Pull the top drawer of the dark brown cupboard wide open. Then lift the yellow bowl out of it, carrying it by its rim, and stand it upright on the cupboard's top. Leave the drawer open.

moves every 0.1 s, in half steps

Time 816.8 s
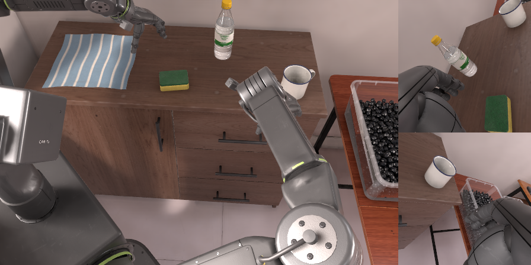C553 R547657374500600500575500566081t513490603i518589604m503590605r489590602l476588586e540609283 L469647433500600500425500434081t513510603i518411604m503410605r489410602l476412586e376604407

R500498497 L500498497
R499506501503498500500t500506501i500494501m500494500r500494500l500496502
R497518506506494497500t500511501i500489501m500488500r500488500l500491504
R495540514511486494500t500511501i500487501m500488500r500488500
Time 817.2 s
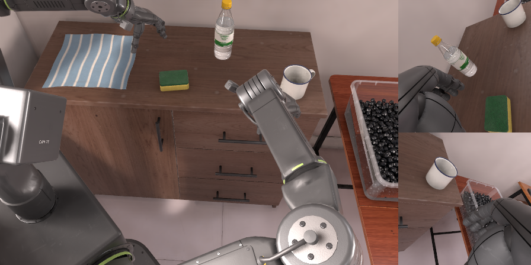C553 R547659375501600502574498568071t513497605i518580606m503581605r489581602l476582589e541610283 L469647433500600500425500434081t513510603i518411604m503410605r489410602l476412586e376604407

R491560522518480492500t500505500i500496500m500494500r500496500
R490578529522474490500t500504500i500496500m500495500r500496500l501496502
R487586532525472490500t500506500m500498500r500497500
R488590535525470490500t501520500i500490500m500495500
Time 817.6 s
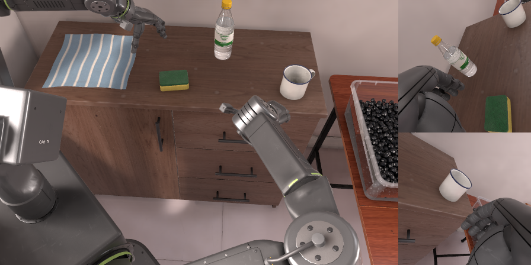C553 R545673381506599515562484577058t513504605i518575606m503576605r490576602l477577591e544617283 L469647433500600500425500434081t513510603i518411604m503410605r489410602l476412586e376604407

R488592535526468489500t500503500i500499500m500499500
R488594535526468489500t500497500
R486594533526468489500
R488594535528470490500
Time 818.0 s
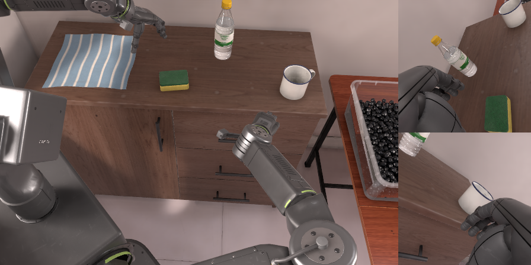C553 R543687388508595529546470584056t513506605i518574606m503575605r490575602l477576591e549631285 L469647433500600500425500434081t513510603i518411604m503410605r489410602l476412586e376604407

R488594535528468490500
R483592536528468490500e504662493
R485588535526470489500e483714477
R493590531526472489500e458732472
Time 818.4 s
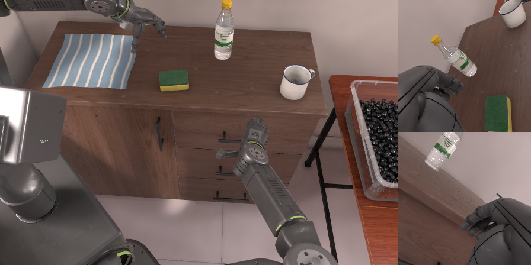C553 R540705397505588547524453585058t513504605i518574606m503575605r490575602l477576591e550657285 L469647433500600500425500434081t513510603i518411604m503410605r489410602l476412586e376604407

R501592528526474489500e438700482
R501594528526474489500e435648500
R497590530526474489500e441602517
R494578527524476489500
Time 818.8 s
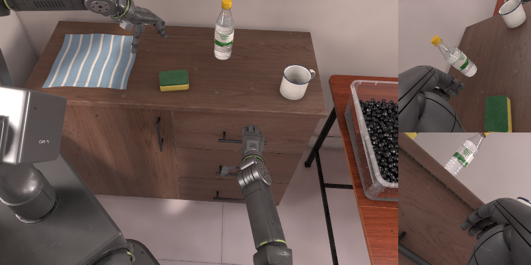C553 R539721403502580560507440580058t513504605i518574606m503575605r490575602l477576591e540685284 L469647433500600500425500434081t513510603i518411604m503410605r489410602l476412586e376604407

R494560522519482493500
R496538513513490495500
hold
hold
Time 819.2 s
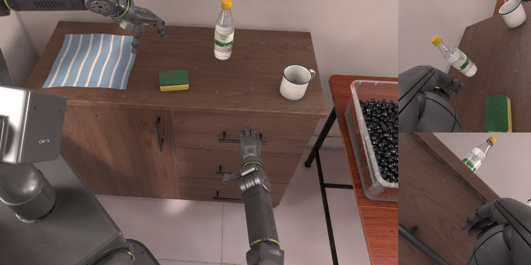C553 R539728405500575566500434575058t513504605i518574606m503575605r490575602l477576591e535691287 L469647433500600500425500434081t513510603i518411604m503410605r489410602l476412586e376604407

hold
hold
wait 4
R499512510t500504500i500496500m500495500r500495500l500494501
R498528523500498500500
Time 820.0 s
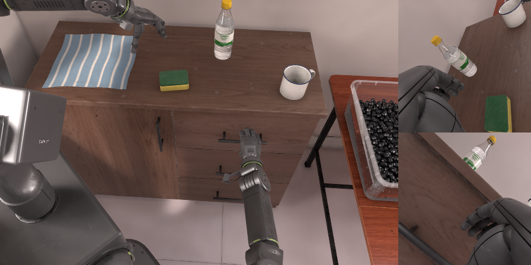C553 R539729406500575566500434575054t513506605i518573606m503573605r490573602l477573592e535691288 L469647433500600500425500434081t513510603i518411604m503410605r489410602l476412586e376604407

R498542536i500496500m500495500r500495500e480502555
R498546538t500503500i500496500m500495500r500495500l500497499e476498562
R500540535t500503500i500495500m500495500r500495500l500497499e475498561
R500532530t500503500m500495500r500495500l500497500e473498554
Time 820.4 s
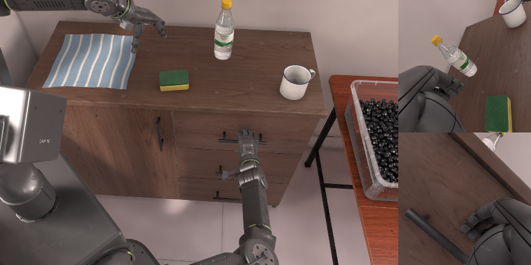C553 R539737413499575566499434575045t513510605i518567606m503566605r490567602l477568591e531691298 L469647433500600500425500434081t513510603i518411604m503410605r489410602l476412586e376604407

R500520518t500504500i500495500m500495500r500495500l499495500e481500536
Rt500504500i500495500m500495500r500495500l500494500e491500519
Rt500504500i500494500m500495500r500495500
Rt500505500i500494500m500495500r500495500l500495500
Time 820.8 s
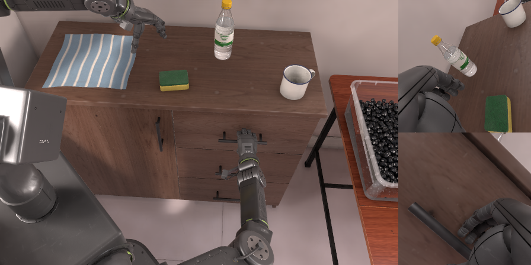C553 R539739415499575566499434575034t513514605i518561606m503560605r490561602l477562592e529691302 L469647433500600500425500434081t513510603i518411604m503410605r489410602l476412586e376604407

Rt500505500i500494500m500495500r500495500l500495500
Rt500505500i500494500m500495500r500495500l500495500
Rt500505500i500494500m500495500r500495500l500495500
Rt500506500i500494500m500495500r500495500l500495500
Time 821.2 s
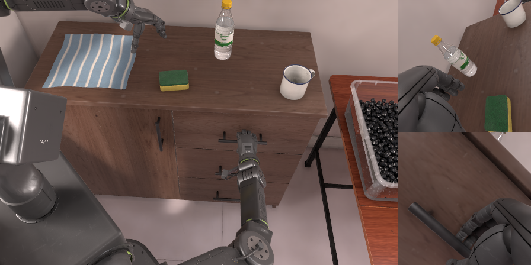C553 R539739415500576566499434576022t513520605i518554606m503554605r490555602l477556592e529691302 L469647433500600500425500434081t513510603i518411604m503410605r489410602l476412586e376604407

Rt500506500i500494500m500495500r500495500l500495500
Rt500506500i500494500m500495500r500495500l500495500
Rt500506500i500494500m500495500r500494500l500495500
Rt500506500i500493500m500495500r500494500l500495500
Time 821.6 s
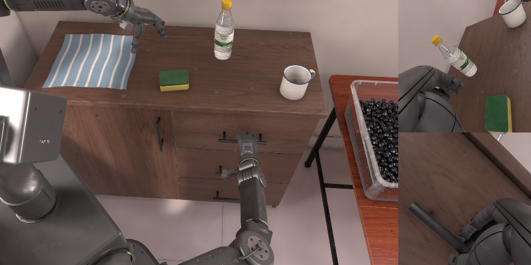C553 R539739415500576566499434576010t513526605i518548606m503549606r490549602l477550592e529691302 L469647433500600500425500434081t513510603i518411604m503410605r489410602l476412586e376604407

Rt500506500i500494500m500494500r500494500l500495500
Rt500506500i500498499m500494500r500495500l500495500
Rt500510497i499491497m500498499r500498499l500493500
Rt503526488i498483493m500495496r501495498
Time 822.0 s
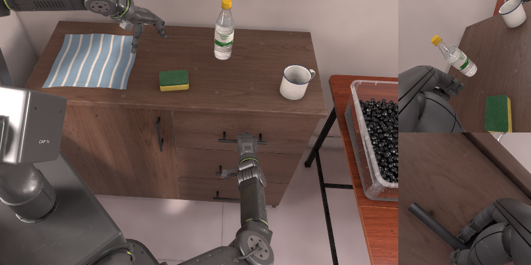C553 R539739415500576566499434575003t513530605i518546606m503545606r489545603l476544592e529691303 L469647433500600500425500434081t513510603i518411604m503410605r489410602l476412586e376604407

Rt506538475i498475487m501491493r501492496l501497499
R500498494t506541472i496474485m501490493r501493497l502496498
R498498482501500501500t506541472i494474486m501490494
R497496468t506540473r501494497l501496499
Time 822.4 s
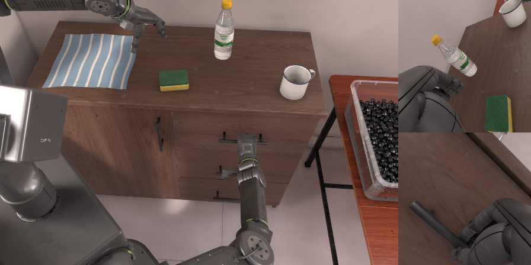C553 R539739415500575566499434575000t514532604i518545606m507543604r489544602l476545592e529691302 L469647434500600500425500434081t513510603i518411604m503410605r489410602l476412586e376604407

R495496446i497474486
R495496428i497473485
R493496410
R492496398
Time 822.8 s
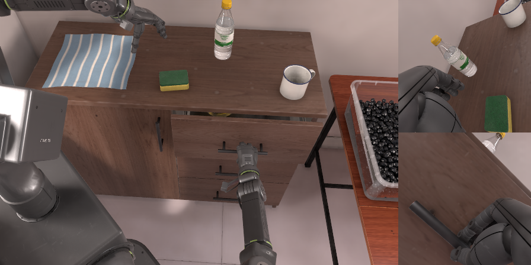C553 R538739403500575566499434575000t513532604i518545606m507543604r489544602l476545593e531695290 L469647433500600500425500434081t513510603i518411604m503410605r489410602l476412586e376604406

R492496393499500501500
R492496390
R492496390
R492496387
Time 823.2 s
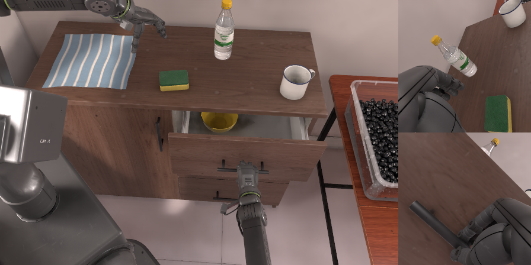C553 R537739384500576565498435576000t513532604i518545606m507543604r489544602l476545593e533697270 L469647433500600500425500434081t513510603i518411604m503410605r489410602l476412586e376604407

R492498387
R490498389499500501500
R492498390
R492498390
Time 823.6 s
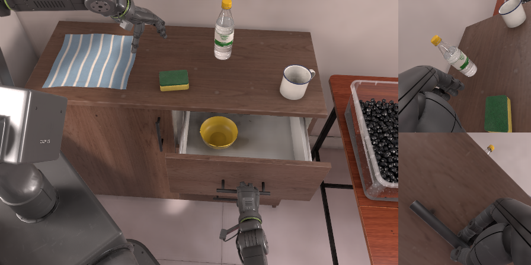C553 R535740365501576564498436576000t513532604i518545606m507543604r489544602l476545593e531696252 L469647433500600500425500434081t513510603i518411604m503410605r489410602l476412586e376604407

R492498390
R490498391
R492498401
R493498413
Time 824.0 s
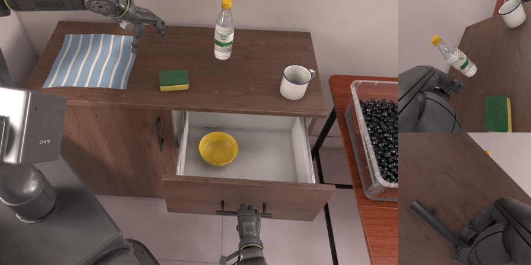C553 R534740348501576565498435576000t513532604i518545606m507543604r489544602l476545593e529690237 L469647433500600500425500434081t513510603i518411604m503410605r489410602l476412586e376604407

R494498432499500501500
R495498449
R496498469
hold
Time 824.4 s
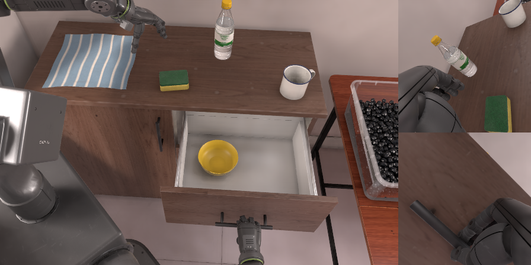C553 R534740340501577564498436577000t513532604i518545606m507543604r489544602l476545593e527686230 L469647433500600500425500434081t513510603i518411604m503410605r489410602l476412586e376604407

hold
hold
R498496493t504532482i498479490m497492496r501495498l501497499 L482504490501506501500t500498501i500502501m500503500r500503500l500502501
Rt501512496i499493498m499497499r500498499l500499500 L462512479504514501500t500492501i500508501m500508500r500508500l500506503
R497494492t500499500i500501500m501500500r500501500l500501500 L433522467506526503500t500489501i500512501m500512500r500512500l500508504
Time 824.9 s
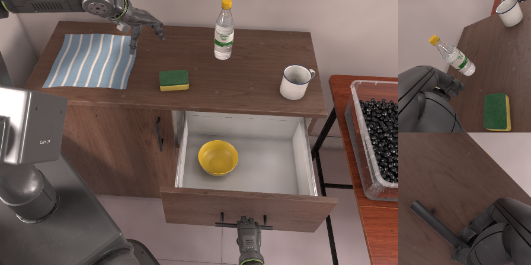C553 R534740340500577564498436577000t513532604i518546607m505544605r489544603l476545593e527685229 L466648432499600501423500437081t513508604i518414605m503414605r490413602l476415587e373607407

R498494490t500499500m502501500r500501500l500501500 L417530457506534503500t500488500i500512500m500512500r500512500
R498490490t500499500i500502500m501501499r500501499l501501499 L426530460504532504500t500493500i500504500m500503500r500506500l500505502
R499488489t500499499i500501499m501501498r500501499l501501499 L449524467503526503500t500487500i500505500m500503500r500506500l501506502
R499486486t500496499i500508499m500505498r500508500l501507500 L463518475503520503500t500497500i500502500m500502500r500502500l501506502e475578507
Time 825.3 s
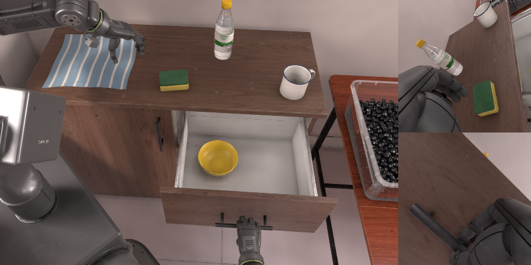C553 R533738339500577564499436577008t513527605i518548607m508548606r488547603l477546592e527684229 L453653426499600505412502452059t513495605i518424606m503423605r490424602l477422591e360627409

R501486487t500491499i500513497m498511499r500512500l500511500 L470516476503518506500t500498500i500504500m500505500r500504500e483558504
R498486487t500485499i500515497m496517499r501513499l500517500 L472516474503518506500t500495500m500502500r500502500e475512483
R499474483t500483501i500517499m498517501r501513499l499515500 L467524470504524504500t500501500i500500499r500501500e460478458
R500456473t500489501i500512501m498512501r501511500l500515500 L461532465506532505500i500501500m500502500
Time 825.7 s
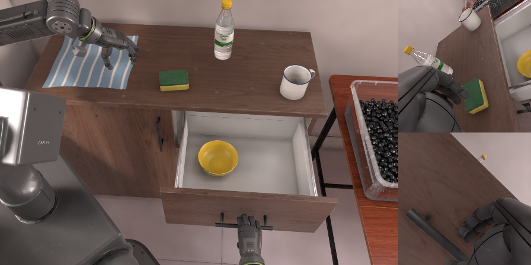C553 R533736337500577564499436577037t513514604i518563605m505564605r489561602l477563592e527682226 L449657422498600507407500463050t513490605i518428605m503426605r490428602l477426592e355632406

R500438470m498506501r500509500l500509499 L467540459507540504500t500503500
R499432472 L484546458506542505500
R499438480 L508548461506544505500
R499448486l500501500 L529550465506544505500
